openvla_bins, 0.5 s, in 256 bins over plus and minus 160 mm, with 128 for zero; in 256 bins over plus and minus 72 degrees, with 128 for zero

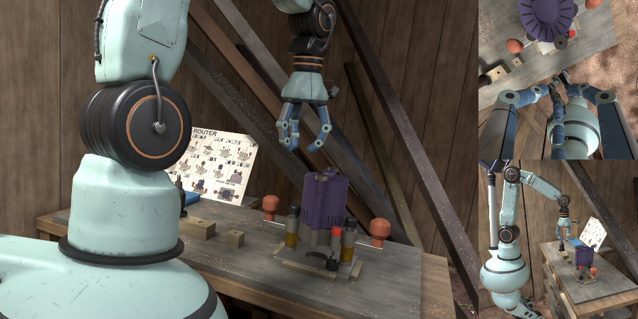R 125 -31 784, -8 98 18, 12 19 -97, 37, tips 0 -26 146, 23 13 146, -23 13 146. Base. Camera 422, 9 -98 -18

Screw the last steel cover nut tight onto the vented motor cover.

done
